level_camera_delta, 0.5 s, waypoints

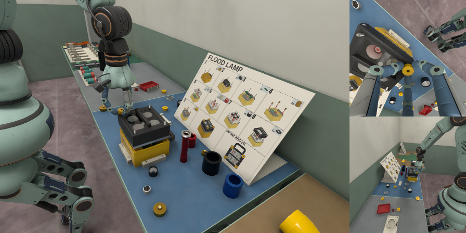R -152 320 532, 0 100 1, -65 -1 76, 23, tips 0 -19 146, 18 9 147, -17 10 146. Base. Camera 459, 3 53 84, 100 -5 0

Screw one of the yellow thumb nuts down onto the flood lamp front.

R500500500500627501482t500510496i486494493m512493494 B500500500
